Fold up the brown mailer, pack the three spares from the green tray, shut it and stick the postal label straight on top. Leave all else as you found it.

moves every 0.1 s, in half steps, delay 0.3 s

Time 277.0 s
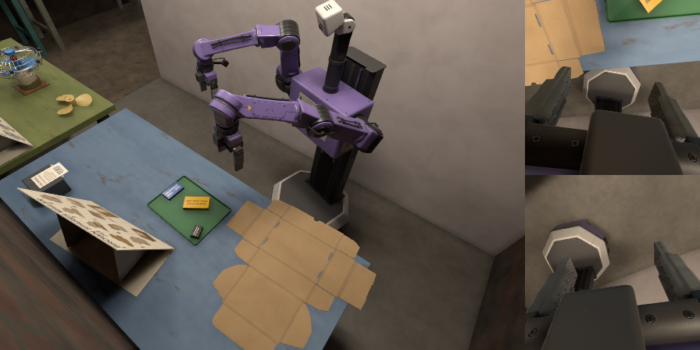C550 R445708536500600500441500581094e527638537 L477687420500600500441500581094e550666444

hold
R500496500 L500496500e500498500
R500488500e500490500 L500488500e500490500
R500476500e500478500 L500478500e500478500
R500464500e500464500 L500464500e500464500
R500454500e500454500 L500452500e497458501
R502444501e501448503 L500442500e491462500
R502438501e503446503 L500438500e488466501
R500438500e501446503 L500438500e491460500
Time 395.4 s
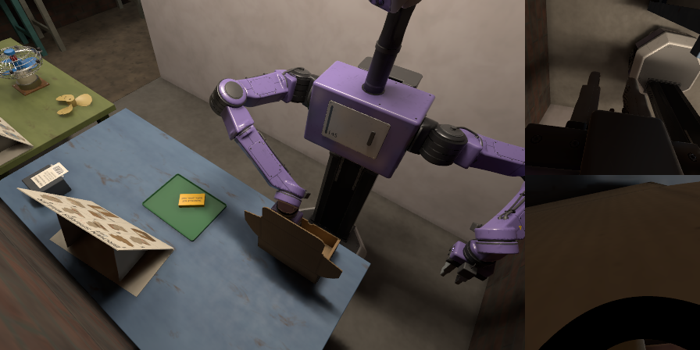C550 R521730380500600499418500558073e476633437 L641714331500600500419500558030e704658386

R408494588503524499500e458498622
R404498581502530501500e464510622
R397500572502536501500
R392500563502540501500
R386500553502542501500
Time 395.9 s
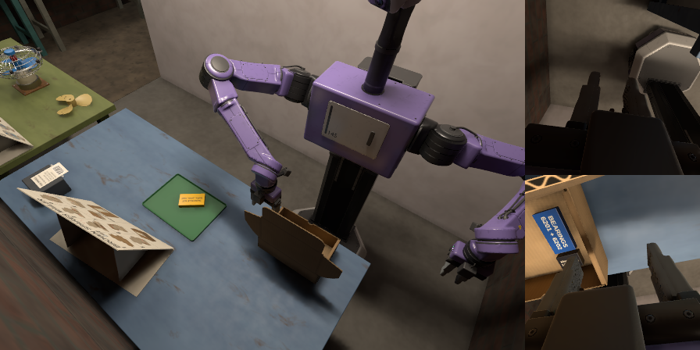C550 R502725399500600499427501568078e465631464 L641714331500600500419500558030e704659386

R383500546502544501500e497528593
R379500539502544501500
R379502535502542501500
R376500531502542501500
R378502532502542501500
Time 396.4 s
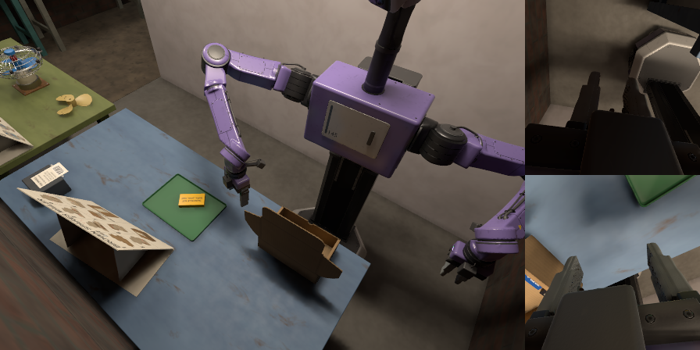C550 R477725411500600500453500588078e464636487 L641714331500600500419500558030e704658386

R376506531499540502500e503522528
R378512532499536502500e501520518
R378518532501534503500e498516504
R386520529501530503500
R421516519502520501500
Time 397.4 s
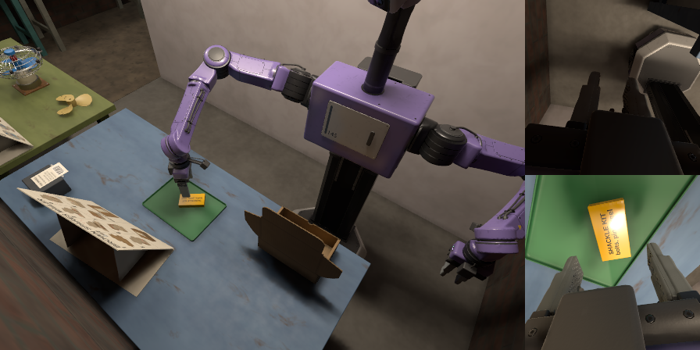C550 R434729422500600500496500600078e464642494 L641714331500600500419500558030e704659386

R504580502
R505608502
R504608502500500500500e489526456
R501584503e492528465
R499556502
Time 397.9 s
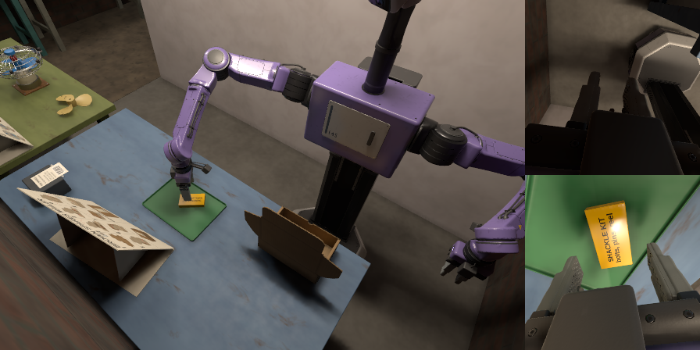C550 R434740423500600500496500600078e463643490 L641714331500600500419500558030e704659386

R500528500
hold
hold
hold
hold
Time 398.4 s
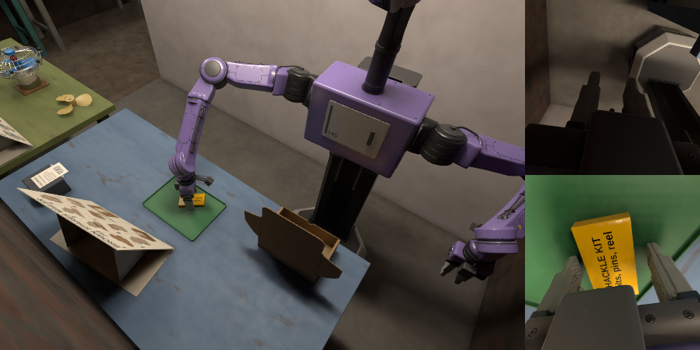C550 R435753423500600500496500600078e462647484 L641714331500600500419500558030e704658386

R500500500500500500460
R500500500500500500460
R500500500500500500460
R500500500500500500490
R500500500500500500490
R500500500500500500490
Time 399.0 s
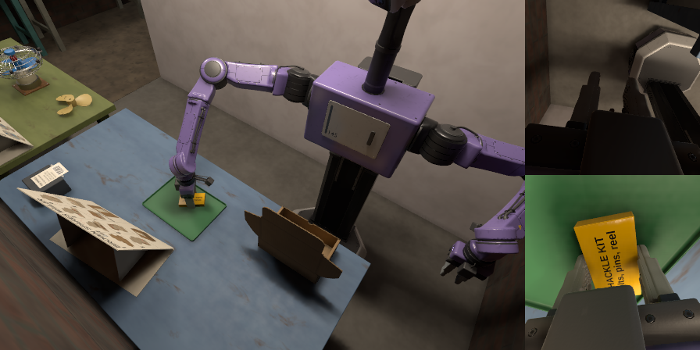C550 R435753423500600500496500600054e462647484 L641714331500600500419500558030e704658386

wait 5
R500456500
R500410500
R505376498
R517376497501498498500e514476552
R547400488501492498500e511484538
R577430480503486499500e508490526
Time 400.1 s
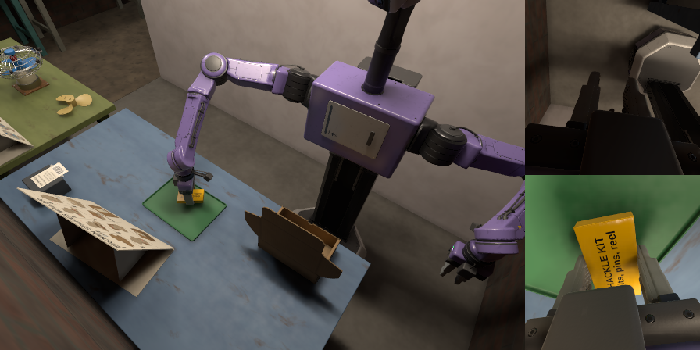C550 R434740423499600499496501600054e463643491 L641714331500600500419500558030e704658386

R605462473502480501500
R617482470500474500500
R624494469501470498500
R624498469501466498500
R624500469501466498500e494480455
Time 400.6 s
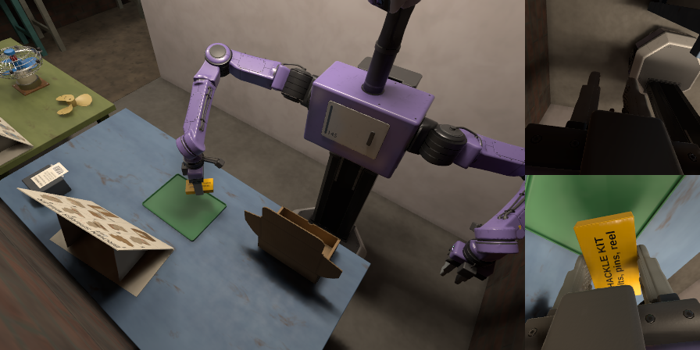C550 R451725418499600500485500599054e465641496 L641714331500600500419500558030e704659386

R625500467501464498500
R626500465499464497500
R623500461498464499500
R621500456498464499500e505476408
R619498451498464499500e512478396
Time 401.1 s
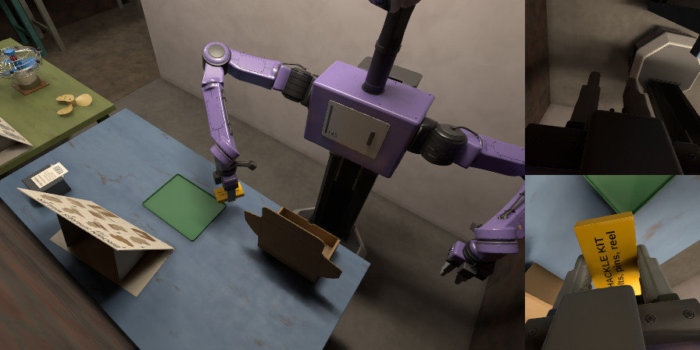C550 R479725410499600501459499591054e463635484 L641714331500600500419500558030e704658386

R618500444499464497500e517486389
R612500437501464498500e528486381
R608500431501464498500e538492379
R606498427499466497500e547496383
R604498422498470499500e552502390
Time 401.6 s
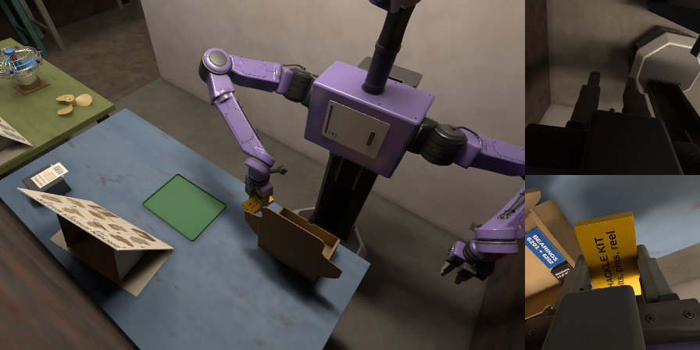C550 R506725398499600501435499576054e466629460 L641714331500600500419500558030e704658386

R603498419498476499500e560508393
R601504418498482499500e567516396
R601508418499488497500e570520404
R598516419e576528409
R594520424e576532420
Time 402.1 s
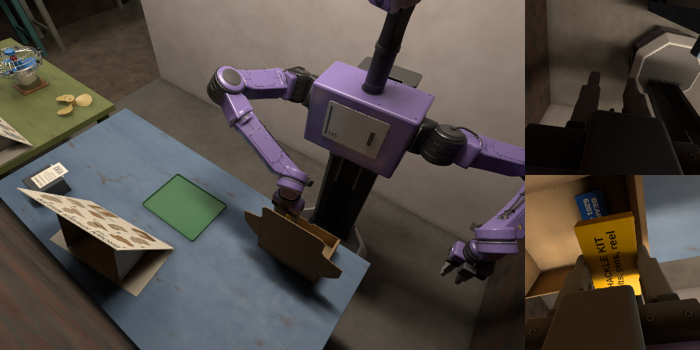C550 R528725381499600501420499560054e479630434 L641714331500600500419500558030e704658386

R565516448
hold
R507500494
hold
hold
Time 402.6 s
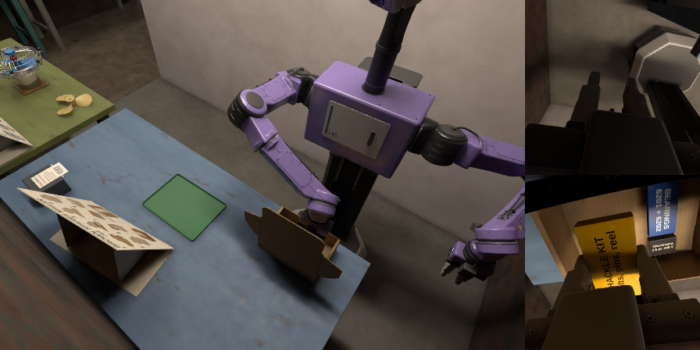C550 R545729367500600501419499558054e492635419 L641714331500600500419500558030e704658386

R500540500
R503582499e510546483
R502612501e515570476
R500610500e513570482
R499584502e510556487
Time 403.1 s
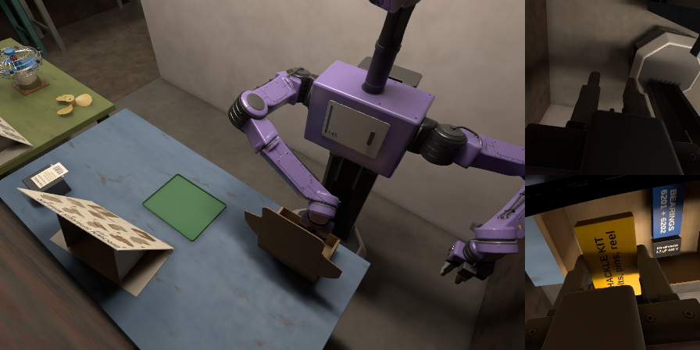C550 R545735367500600501419500558054e493639417 L641714331500600500419500558030e704658386

R499554502
R501526503
R500512500498500499513
R500504500
R500502500500498500500
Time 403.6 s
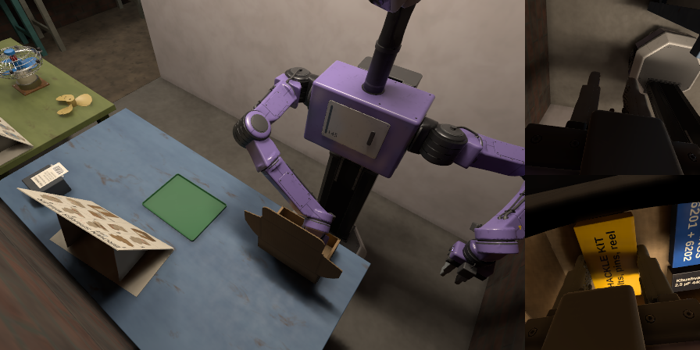C550 R546753367500600501419500558054e495650414 L641714331500600500419500558030e704658386

hold
hold
hold
R500452500
R500406500e484438517
R498370499e480420524
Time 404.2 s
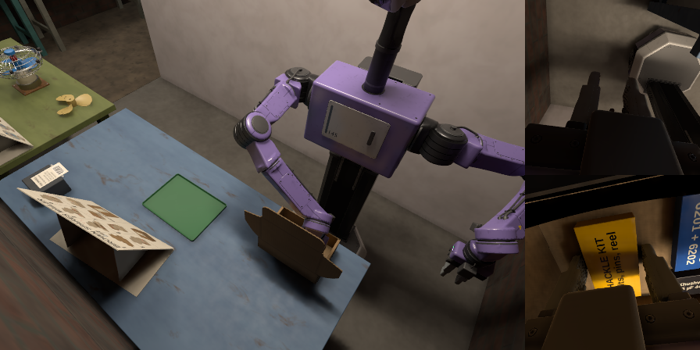C550 R546753367500600500418500557067e495650414 L641714331500600500419500558030e704658386

R499366502e483422527
R500364500e487424529
R500374500e491430529
R500414500e498454519
R499458502e500478509
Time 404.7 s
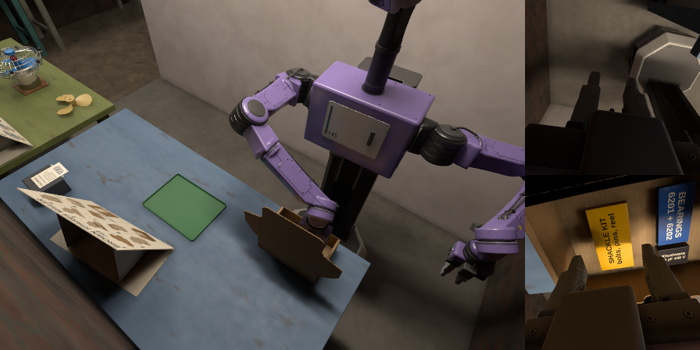C550 R545731367500600499418500557067e492634419 L641714331500600500419500558030e704658386

Re502496501
hold
R500500500
B499500500
B491500500
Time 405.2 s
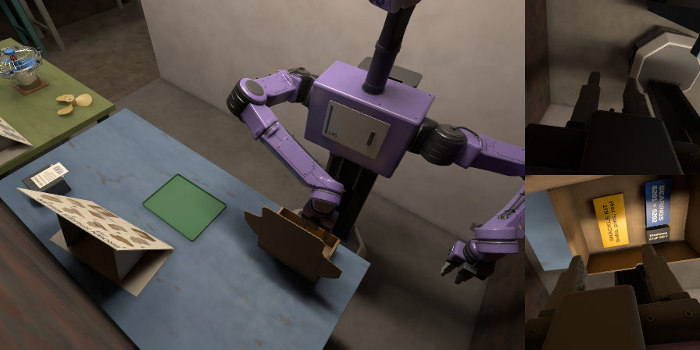C550 R546716367500600500418500557067e491628422 L641714331500600500419500558030e704658386

B476500500
B461500501
L507496510499500502500 B450500501
B445500501
B446500500
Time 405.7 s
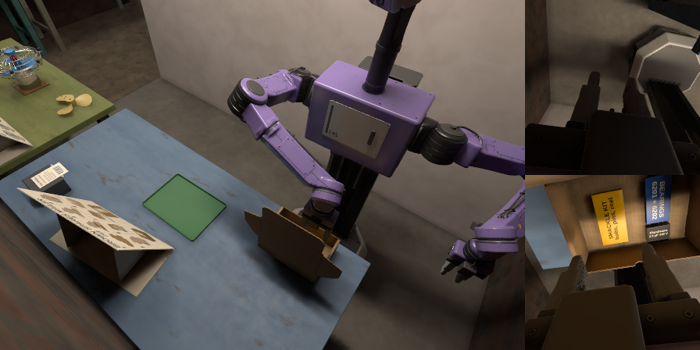C550 R548717371501600501418500557067e496628429 L643715335501600501419500558030e709658393

B455500500
B469500500
hold
hold
hold
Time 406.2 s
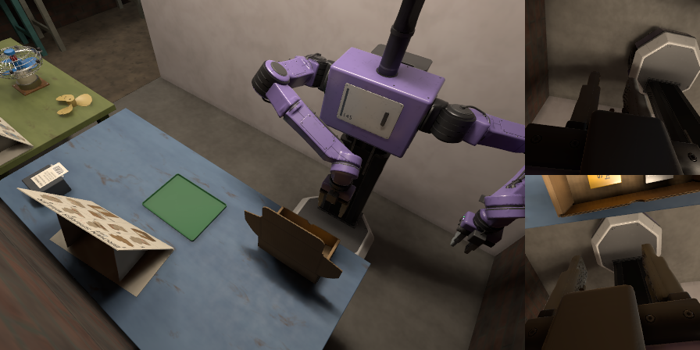C550 R565716393500600500418500557067e511628449 L660714358500600500419500558030e723659413

hold
hold
hold
R472492503496486500496 L459484503500512500500
R441486500492472499492 L412472500500526500500
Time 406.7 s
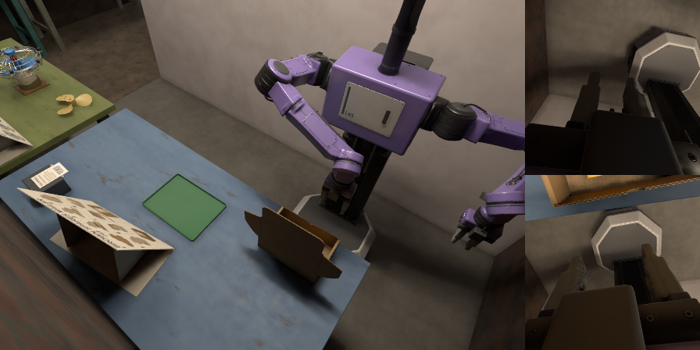C550 R565717394500600500418500557067e511628449 L660714358500600500419500558030e723659414

R419480499488462497500e432510557 L379462500500536500500
R418478502489460495496e429518564 L376458503500538500500
R421476506488460497500 L379458506502536501500
R423476505488460497495 L381458505502536501500
R424476503487460499500 L382458504502536501500
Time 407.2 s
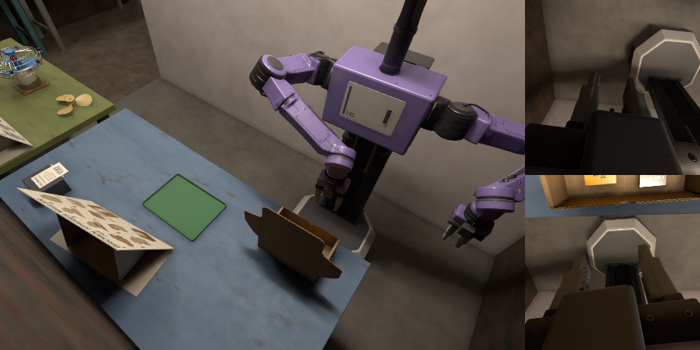C550 R555714394502600495410504542055e501630458 L645709359500600500429500570030e717655397

R422478502488460497496 L380458503499538502500
R420478501488460497500e457528566 L378458502499536502500
R421478504488460497496e462530564 L379458505499536502500
R421476504488460497500e467530562 L379458505502536501500
R423478505487460499496e473526560 L380458503501538503500
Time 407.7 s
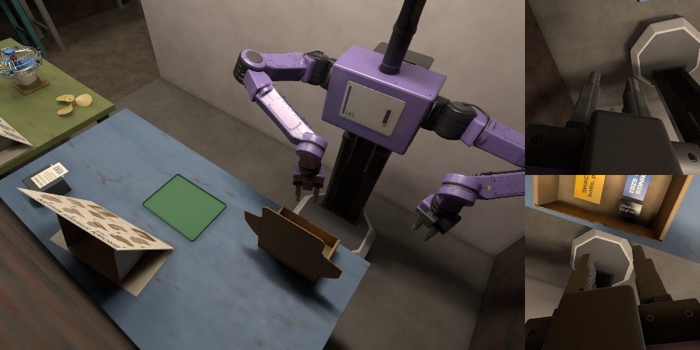C550 R538708395507599486401509511046e489634473 L618700360501600501452499588030e698648374

R422478502488460497500e477526555 L381460501501538503500
R422478502488460497496e482524549 L380460503501536503500
R424478503488460497500e486524540 L380460503499536502500
R426478499487460499500 L380458503499536502500
R431480493487460499500 L381458501499538502500e382484493
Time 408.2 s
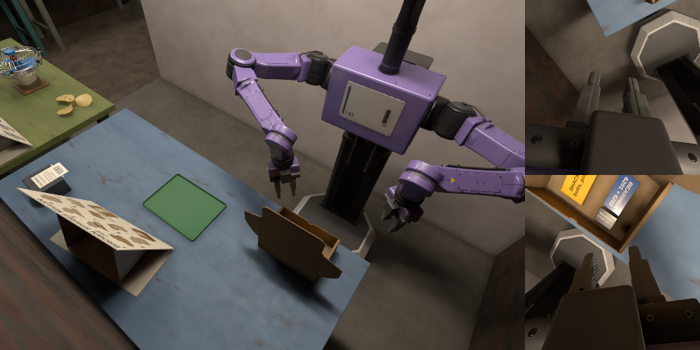C550 R520703396515597480403511478034e483640487 L591690361501600502479498598030e672641362

R434482485488460497496 L382460499501538503500e378488502
R440486477488460497500 L381462490501542503500e381496510
R445490466486460496500 L385466478501544503500e380500518
R454494457486462498500 L396474459499550502500e388508524
R457496450487462499500 L410482442499554502500e395514529
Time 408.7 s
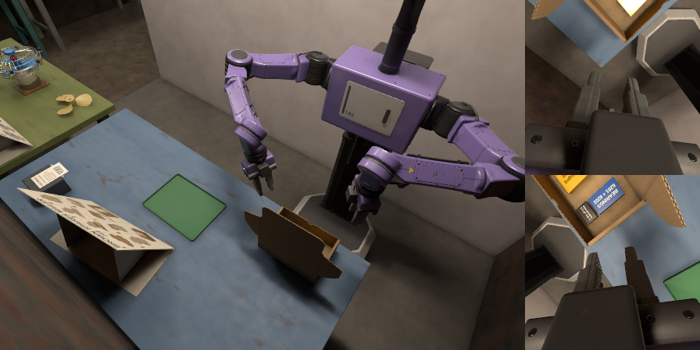C550 R503699395524594477415509448030e482645491 L564681362501600502509498600030e644636361

R461496445487460499500 L426490425499556502500e404520533
R466496445488462497500 L441496423499554502500e410518538
R478500461492474499500 L465502442499538502500e441516528
hold
hold
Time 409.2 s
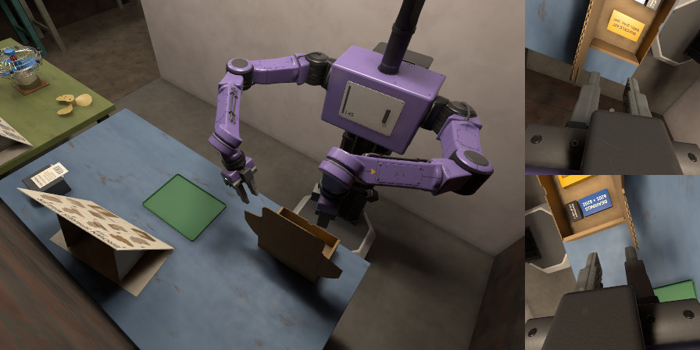C550 R493697385534591477436505424030e485648479 L542676352502600503548496588030e619639368

L503498497
R502498501
hold
R499504497500500500497 L499506497500500500497
R507520494500500500497 L500522500500500500497
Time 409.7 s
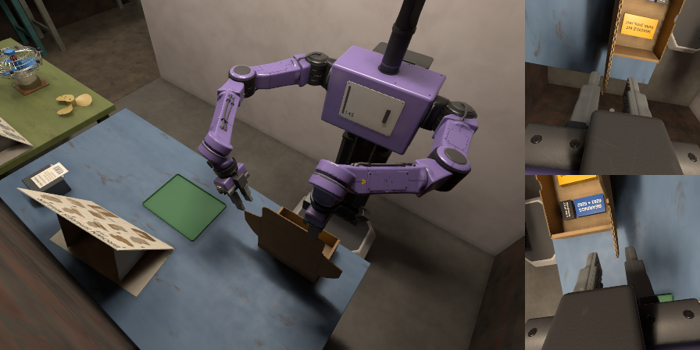C550 R491697381536591478442503418030e486649476 L539676347502600502558497581030e615640370

R515538491 L502540501
R523552488 L504554502
R522554486500500500489 L503556499500500500489
R516542490 L502542501
R509524495 L500524500
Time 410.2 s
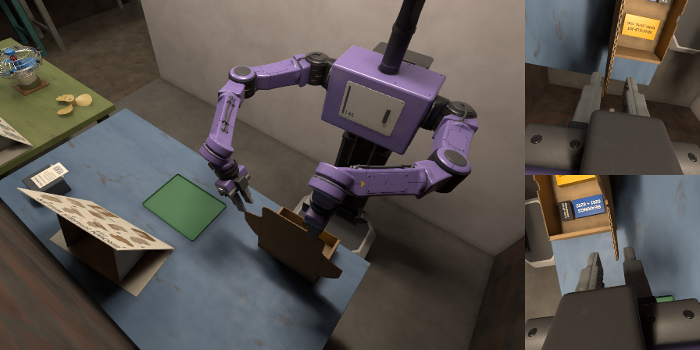C550 R492701380536591478442503418027e486651475 L539681347502600502558497581027e617643369

L499508502
hold
R500500500
R501500498500500500484 L502500501500500500484
hold
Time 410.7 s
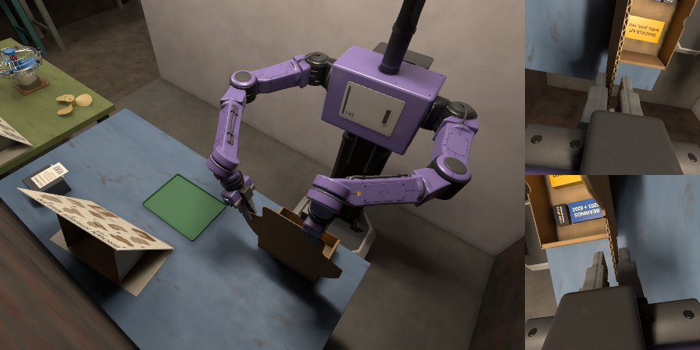C550 R495708378536591478442503418016e487653474 L539688347502600502558497581016e617646368

hold
L500500500
hold
hold
L505500504484498510500e535512481
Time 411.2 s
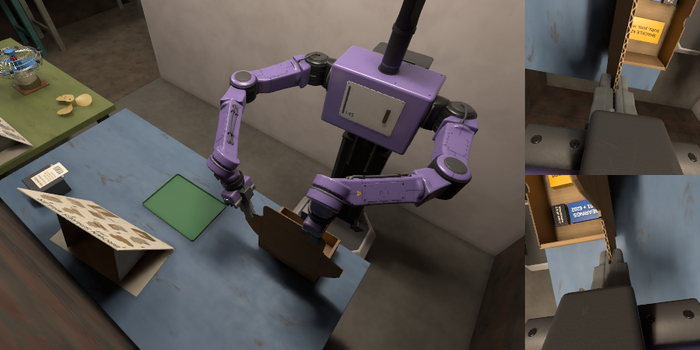C550 R495708378536591477442502418002e487653474 L539688347502600502558497581006e618646368

L507502510468498523500
L511504514455500530500
L513506515455502532500
L510508516455502530500e572520478
L509510513455502530500e565524483
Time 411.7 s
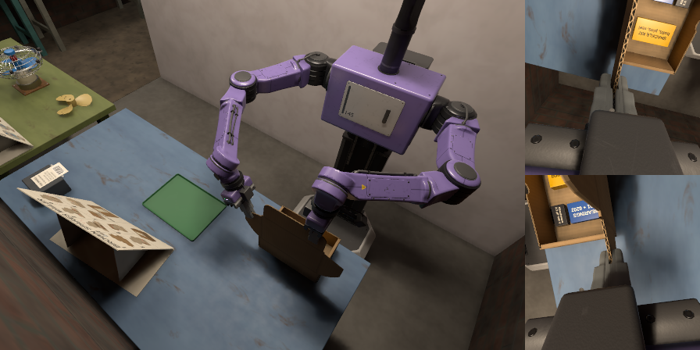C550 R495708378536591477442502418002e487653474 L540688348491599486557517581006e627647363

L509514513455502530500e554526487
Re503498497 L510516511455502530500e550526492
Re500498496 L508518510456500528500e542528495
L508518510456500528500e532530497
L507520508455500530500e524534500
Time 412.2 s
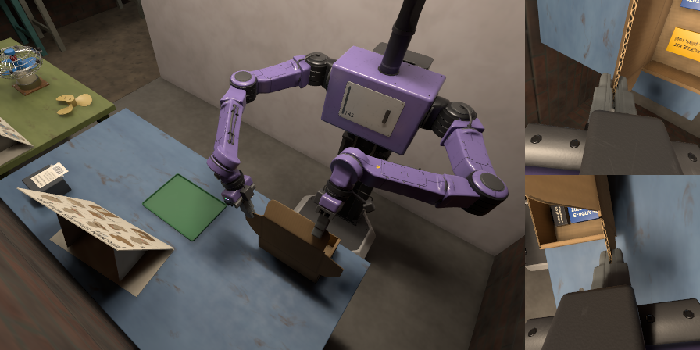C550 R495708378536591477442502418002e487653474 L542689351467582453547557567006e642652359

L506522507455500530500e522538501
L505524504455500530500e514538502
L503522503459500527500e507536503
L501514498484500510500e504518502
L498502495510500492511
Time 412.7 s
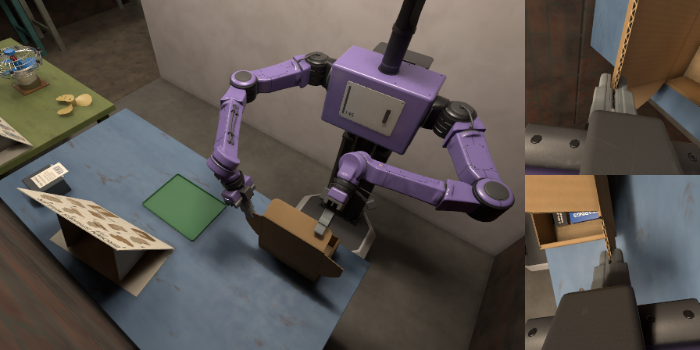C550 R495708378536591477442502419002e487653474 L543692353450551430529586542006e648659359

L495494491533500475500
L495490491542498471509
L499488488545500470500e480466500
L502486486545500470503e485472500
L519486473545500470500e496474498
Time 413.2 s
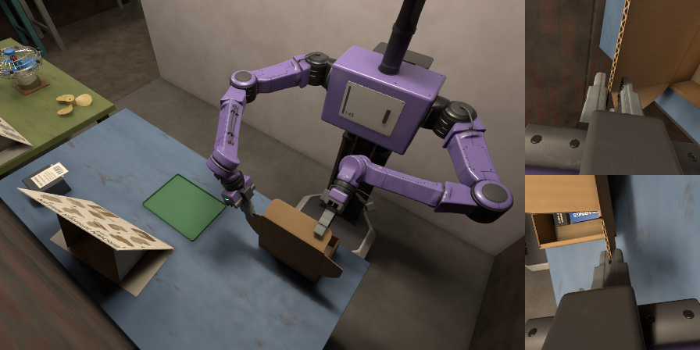C550 R495708378536591478442503418002e487653474 L543693353453558433534582547027e647657359

L535488461546500471500e508476497
L552494449547502475500e526486496
L558500445548504482500e532496497
L551510451550506492500e536508499
L537518462553506500500e522516499
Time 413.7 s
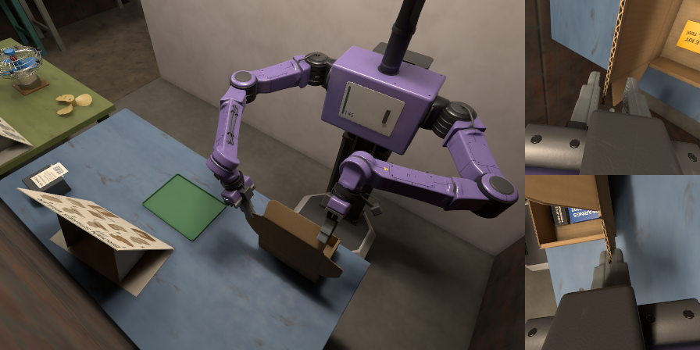C550 R495708378536591478442503418002e487653474 L548690346470586459550551570030e647652359

L525522470553508504500e515520500
L519524473552508506500e502522501
L515526476553508509500e495526502
L511534481550506510496
L499558493539504507500
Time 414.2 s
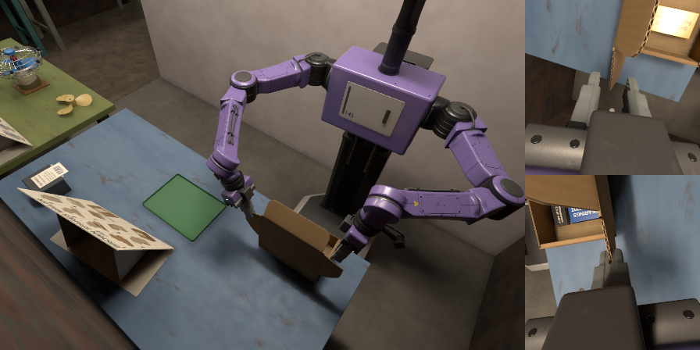C550 R495708378536591478442503418002e487653474 L556694336471596498555518581030e652655359

L484576506526504505490
L481568513513502501500
L486540511504500502484
L496514505
L498508504500500500500
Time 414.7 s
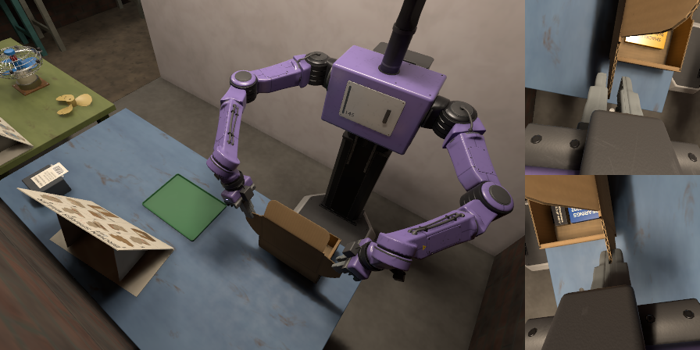C550 R495708378536591478442503418002e487653474 L555706335467591527558497581016e648662359

hold
hold
hold
hold
R504500502499516502500 L503504508500484500500e522512501
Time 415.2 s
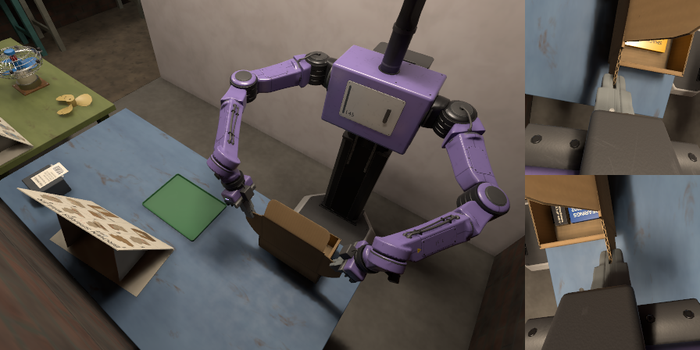C550 R495708378536591478442503418002e487653474 L555707336467591527558497581002e647662359

R508500506497532501500 L506502511497468501500
R513500510497542501500e481494546 L508500517497458501500
R515500511497544501500e484494545 L508500517497456501500
R515500511497544501500e487490538 L507500519497456501500
R516500509500544500500e490490531 L505500518500456500500
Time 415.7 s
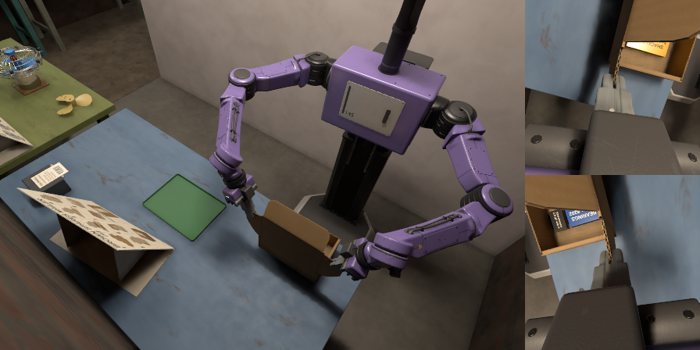C550 R496708379531591471430501428002e485652479 L556707337463591520545499589002e653663359

R516500509500544500500e493488525 L504500520500456500500
R516502509500544500500 L502500519500456500500
R517502510497544501500 L502500521497456501500
R518502508497544501500 L502500521497456501500
R518502508497544501500 L502502521499456502500
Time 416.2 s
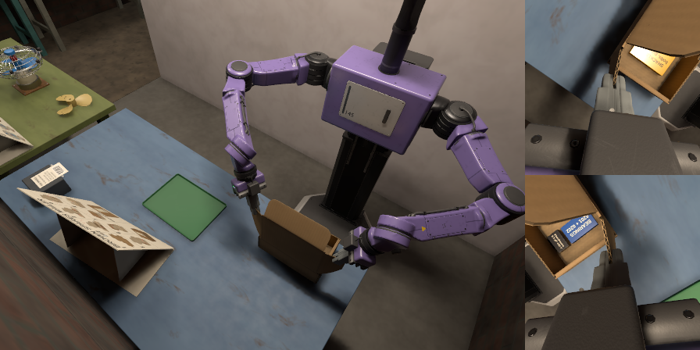C550 R499709382518590461410499457002e483650486 L557707341457590504511501599002e662662360

R519502506497544501500 L500502520499456502500e506496501
R517502506497544501500 L498502519499456502500e498496499
R517502506496542500500 L497502521498456504500e498498499
R518504504496542500500 L497502521498456505500e492498499
R520504505493542501500 L498504523496458505500
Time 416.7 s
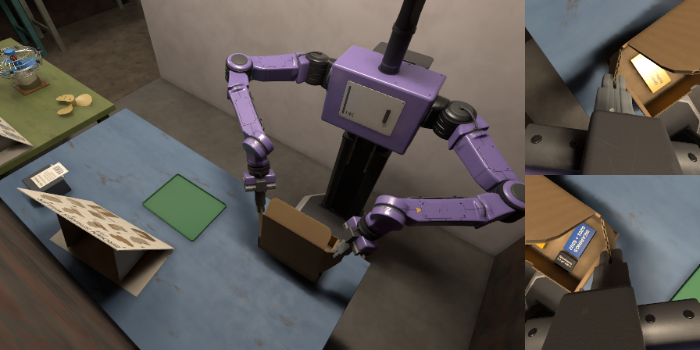C550 R503709383502589455400497491002e482645489 L558708345456589487476503597002e665660360

R519506506490542502500 L498504523495458506500
R521506507489542504500e505494485 L498506523493460510500
R522506505488540503500e505500480 L498506523493460510500
R522508505488540503500e508500473 L498508523492460512500
R521510507485538504500e509500471 L500510524492460514500
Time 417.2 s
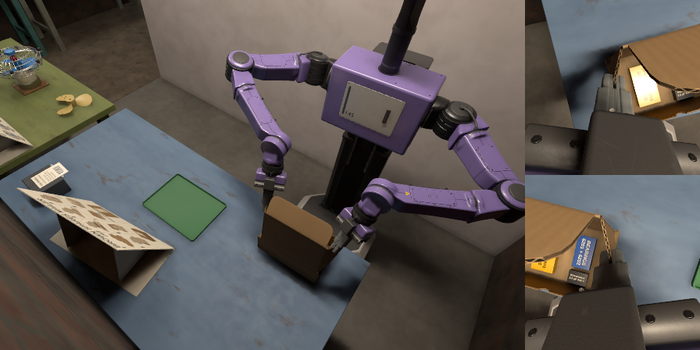C550 R507710385484586451403496525002e483643486 L557708350459586468444504583002e663660360

R522514510480536504500e508508473 L500514524490464517500
R522514510477534507500e504514476 L501514527486466520500
R521516512474532508500 L503518528486470522500
R521522516471524511500 L507524527480476524500
R520526520467516514500 L512528527475484526500e499544508
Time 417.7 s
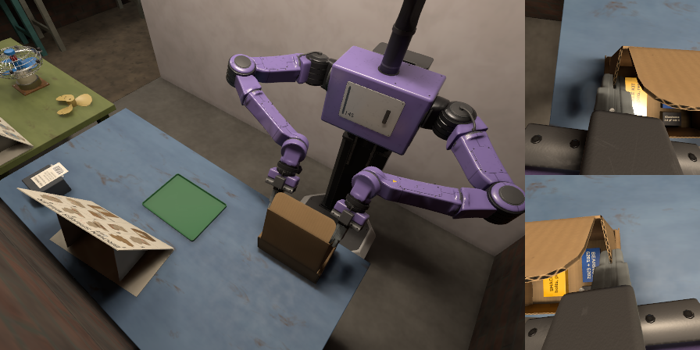C550 R512712386465577446415499553002e485644480 L557710355461577449421502562002e659662359

R519530522467508520500 L516532527471492526500
R516532523466504522500 L519534526467498525500
R514534522467500525500 L518538523466502522500
R511534520470496524500 L517538521467504520522
R508524512479496517500 L511528514476504513500
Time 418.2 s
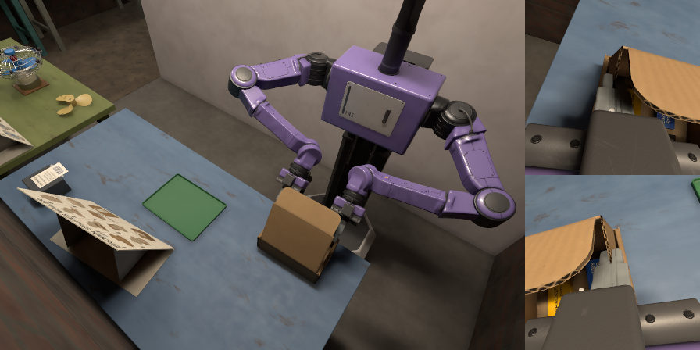C550 R517718390449555434422504563002e486652475 L559716361455555430415496552002e658671361

hold
R504502502499500502500
R502500501
hold
hold
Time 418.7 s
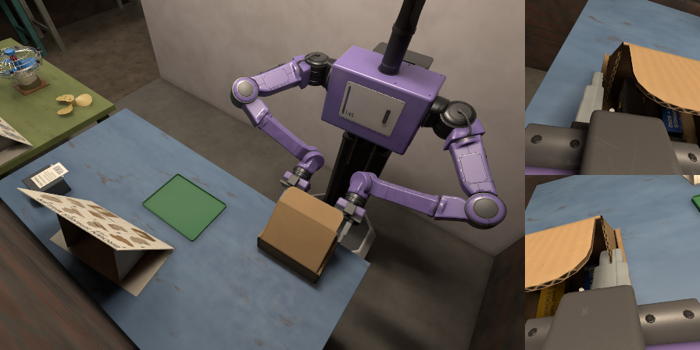C550 R518722393445539426421504561002e487659473 L562721363448538424416496555024e658676363

L511492514499502497500
L523484528497504497500
L529480537497506497500
L534480531498506495500
L548480500504504491500
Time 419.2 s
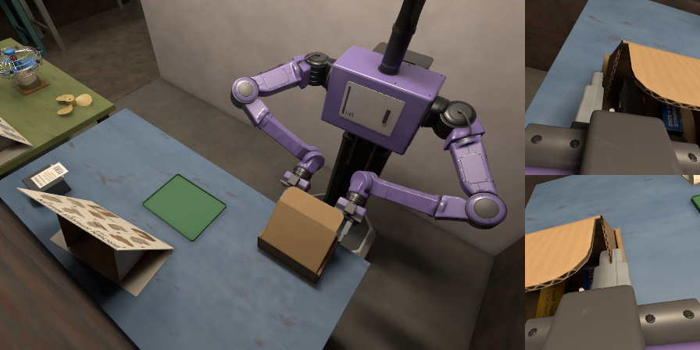C550 R518722393445539426421503561002e487659473 L563720366448539424417498556024e660676363

L563480467514504484500
L556478453525504474500
L539476463534506465503
L516470479536510459500
L503466488535516457503e510448498
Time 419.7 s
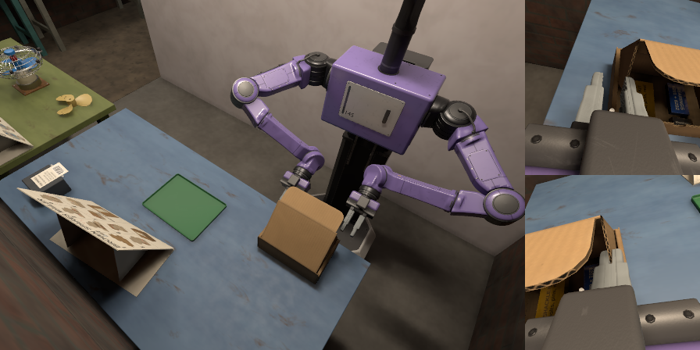C550 R519722393445539426421503561002e487659473 L575716364449549429419502559024e673667363

L494460493531524455500
L490458498524530456505
L488456501517536457500
L485456504515540458505
L482460505512544459500
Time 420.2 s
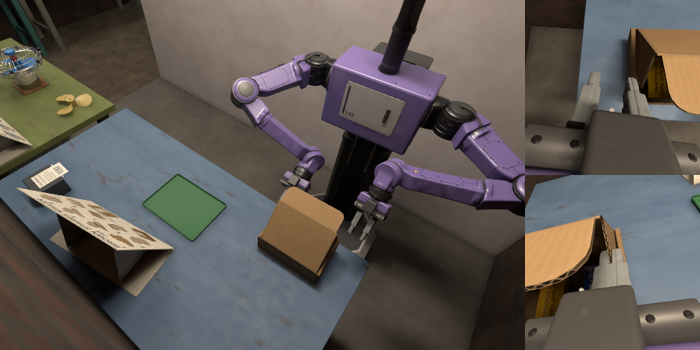C550 R519722393445539426421503561002e487659473 L576708361463579451431512571035e676655362

L479464508510546463505
L474472510509548467500e454482490
L469480510509550471506e451492491
L462488511507552475500e444496492
L459494512506554476506e446498493
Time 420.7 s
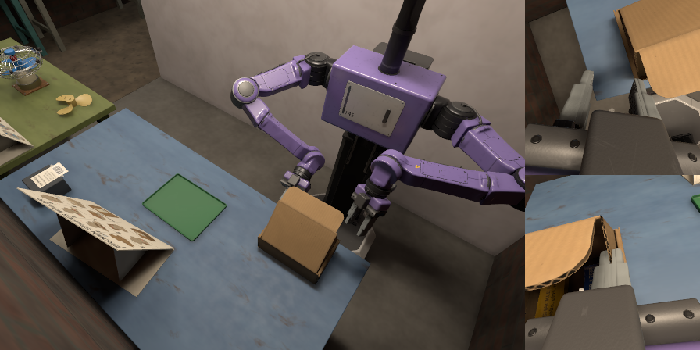C550 R519722393445539426421503561002e487659473 L572699362475592469465522591045e667647360

L456498515505554478500e441498495
L456500515505556480505e440504497
L456500515505556480500e439506499
L457500513505556480506
L456500515505554480500
